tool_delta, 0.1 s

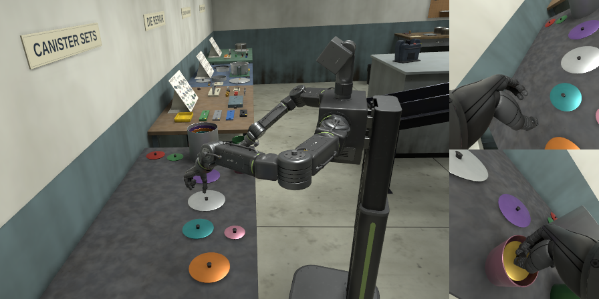R 47 834 1696, 0 100 7, -100 -1 8, 5, tips 14 27 104, 19 43 105, 6 48 105, -9 36 47, -18 35 42. L -132 637 1067, 0 100 0, 83 0 -56, 44, tips 13 -11 105, 20 -67 105, 5 -68 105, -9 -34 55, -18 -33 49. Base. Camera 908, -2 41 91, 100 5 0

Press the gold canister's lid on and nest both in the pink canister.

R500500499500500500502t500498500i500502500m500502500r500500500l500500500 L500500500500500500499t500500500i500499501m500500500r500500500l500500500 B500500500
